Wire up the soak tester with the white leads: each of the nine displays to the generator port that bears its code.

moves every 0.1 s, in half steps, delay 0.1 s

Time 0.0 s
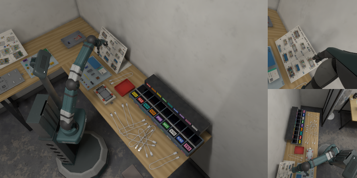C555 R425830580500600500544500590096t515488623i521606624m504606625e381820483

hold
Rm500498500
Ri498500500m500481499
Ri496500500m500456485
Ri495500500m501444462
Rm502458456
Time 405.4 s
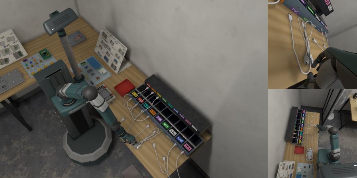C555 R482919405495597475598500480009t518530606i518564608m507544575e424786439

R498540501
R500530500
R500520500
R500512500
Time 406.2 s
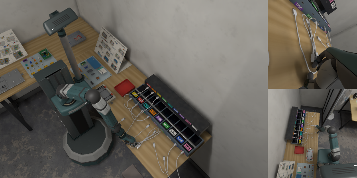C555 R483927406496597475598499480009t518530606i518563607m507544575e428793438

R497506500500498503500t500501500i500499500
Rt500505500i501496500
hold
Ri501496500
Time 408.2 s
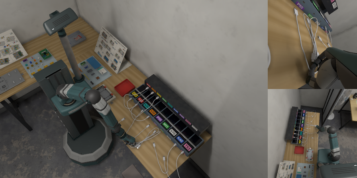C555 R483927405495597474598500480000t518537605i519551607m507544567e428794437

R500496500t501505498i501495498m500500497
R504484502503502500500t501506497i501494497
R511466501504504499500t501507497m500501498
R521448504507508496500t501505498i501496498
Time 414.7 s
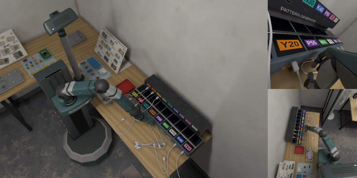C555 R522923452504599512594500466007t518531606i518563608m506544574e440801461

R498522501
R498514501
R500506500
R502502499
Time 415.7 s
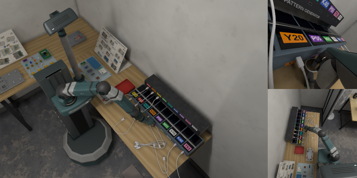C555 R522927452503599512594501466006t518531606i518562608m506544574e441803461

Ri500495500
Rt500501500i501495500
Rt500497500i501495500
Rt500498500i500499500
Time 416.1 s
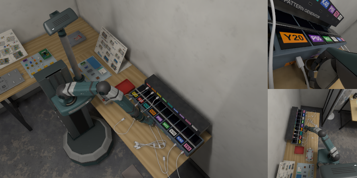C555 R522927452503599512594501466000t518536606i519555608m506544574e441803461

Rt500501499i500498499m500500499
Rt500504500i500498500m500499500
Rt500505500
Ri500497500
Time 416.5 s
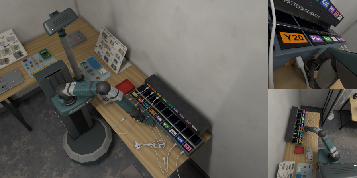C555 R522927452503599512594501466000t518537606i519552608m506543574e441803461

Rt500504501i501495499m500501500
Rt500504500
Rt500500499i500499499
Rt500504498i500496497m500500499
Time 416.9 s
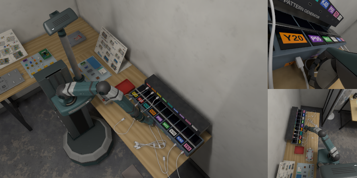C555 R522927452504599512594501466000t518538607i519551609m506544574e441803461

Rt500507496i501493495m500500497
R498500501t501509496i502492495
R499496498m500500497
R496486495497498500500m500500497
R494472489496496501500m500500497
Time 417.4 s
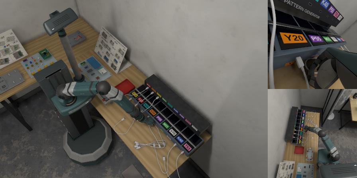C555 R522927452503599512594501466000t518539607i519551608m507544571e441803461

R490460485493494501500t501508495m500500497
R486454483490488503500m500500497
R486452483484480503500m500500497
R485452484480474504500m500500497
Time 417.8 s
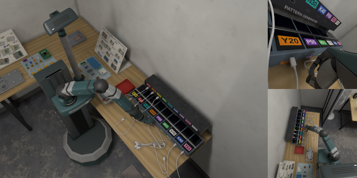C555 R519919449502600506596500473000t518539607i519551608m507544567e438797461

R485454484477472503500m500500497
R485454484475470505500
R486460486478474505500m500501498
R488470489483480504500
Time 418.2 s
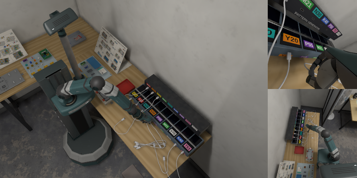C555 R516909445500599489600499493000t518539607i519551608m507544564e434789461

R492482494490488503500
R497490497496494501500
hold
hold
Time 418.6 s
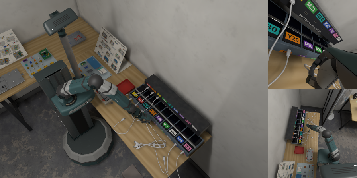C555 R515906444500599483600500501000t518539607i519551608m507545563e431785461

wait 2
R498496501497496500500
R495488504493492498500
R491478508487484497500
R488468510482478497500
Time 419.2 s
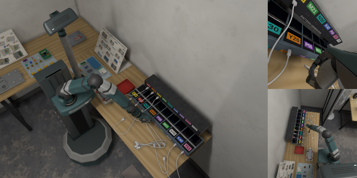C555 R514904444502598480600499505000t518539607i519551608m507545563e431784461

R485464513478474495500
R486462514478472495500
R484460515475472495500
R485460513475472495500
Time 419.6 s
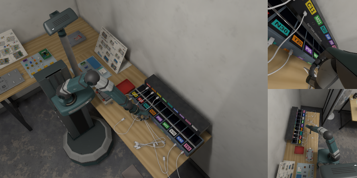C555 R512897446510594466597498524000t518539607i519551608m507545563e427778463

R486456511475474495500
R489450509475474492500
R492440506476476489500
R495432504476478489500
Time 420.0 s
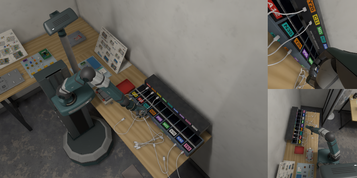C555 R510887448523585453591499542000t518539607i519551608m507545563e421771466

R500428500478482489500
R503426495481486490500
R508426491486492493500
R510426487492496496500
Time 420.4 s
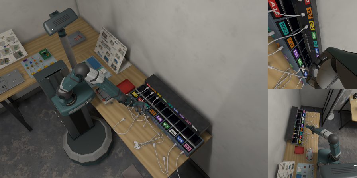C555 R510871448535575444585500553000t518539607i519551608m507545563e412764468

R513428484495498497500
R513434484496500498500
R511452488
R506468492499500498500
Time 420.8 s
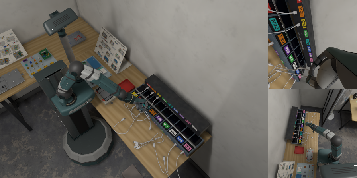C555 R513857445537572442584500554000t518539607i519551608m507545563e405759469

R505484496499500498500
R500494497
hold
hold
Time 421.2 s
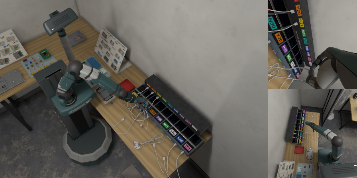C555 R514854444538572442584500554000t518539607i519551608m507545563e403758469

hold
hold
hold
R500500500
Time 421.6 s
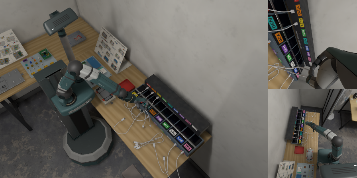C555 R514854444538572442584500554000t518539607i519551608m507545563e403758469

hold
hold
hold
hold
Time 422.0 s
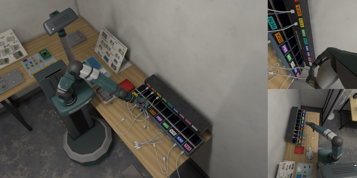C555 R514854444538572442584500554000t518539607i519551608m507545563e403758469

hold
hold
hold
hold
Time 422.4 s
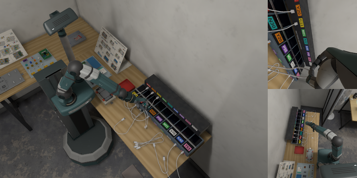C555 R514854444538572442584500554000t518539607i519551608m507545563e403758469

R496506493500502500500
R490514485500504500500
R480526470500506500500
R473536457500508500500
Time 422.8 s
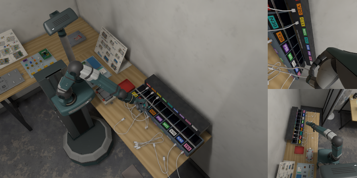C555 R512856442537572441585500553000t518539607i519551608m507545563e404759468

R468546448500510500500
R463552445500512500500
R457556445500512500500
R454558444500512500500
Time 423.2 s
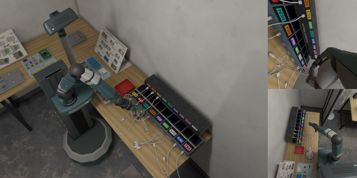C555 R505866432532572439589500546000t518539607i519551608m507545563e406760465

R449564447500512500500
R445566449500514500500
R441568450500514500500
R439568454500512500500
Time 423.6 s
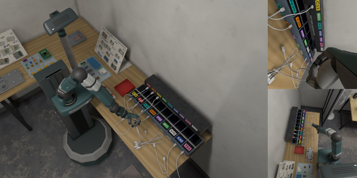C555 R495879422526572436593500538000t518539607i519551608m507545563e410764459

R439570457498512501500
R439572460498512501500
R440572461500512500500
R441572466500512500500
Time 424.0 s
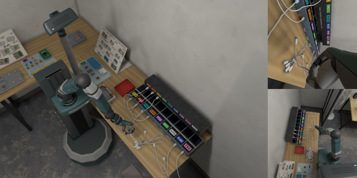C555 R482894413520572434595500530000t518539607i519551608m507545563e415770452

R445572467500512500500
R448570468500512500500
R453564471500510500500
R457560476500508500500
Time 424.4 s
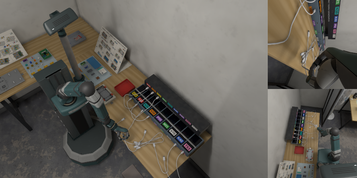C555 R471908407515572433598500521000t518539607i519551608m507545563e420780443

R462554479500508500500
R469552481500508500500
R472548482500506500500
R475544485500506500500
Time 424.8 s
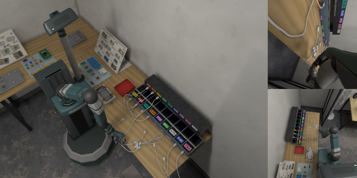C555 R464920403511572432599500516000t518539607i519551608m507545563e424790436

R478532489
R486520493500502500500
R493510498
hold
